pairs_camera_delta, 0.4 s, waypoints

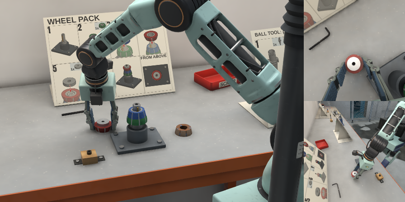R -147 66 1523, 2 70 72, 100 1 -4, 52. Camera 734, -1 -90 -43

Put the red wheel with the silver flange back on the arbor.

position x=+0 y=+0 z=+0 grip=-11
